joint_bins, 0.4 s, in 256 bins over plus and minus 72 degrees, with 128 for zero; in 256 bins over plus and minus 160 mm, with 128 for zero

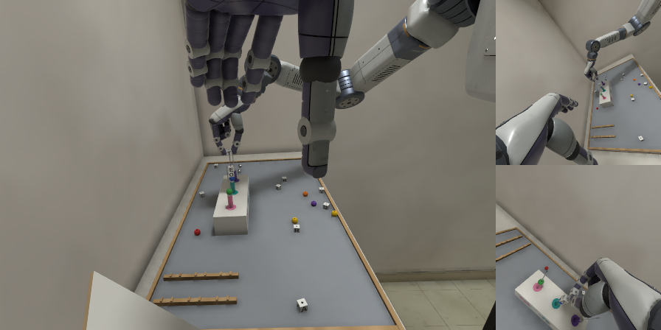R joints 28 47 -27 108 45 -72 26, 563 -262 195, -1 8 -100, 99 16 1, 2, tips 15 34 124, 16 58 126, 6 45 63, -10 43 55, -22 41 51. L joints 42 49 -24 120 88 -75 -15, 479 151 363, 11 -23 -97, -40 88 -26, 96, tips 15 12 123, 21 -106 124, 4 -106 125, -13 -107 122, -28 -104 102. Torso joints 851. Base. Camera 493 349 408, 3 -92 -39, -100 -1 -7

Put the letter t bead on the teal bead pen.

127 128 128 128 127 129 128 0 128 128 128 128 128 128 128 128 128 128 128 128 128 128 128 128 128 128 128 128 128 128 255 128 128 128 128 128 128 128 128 128 128 128 128 128 128 128 128 128 128 128
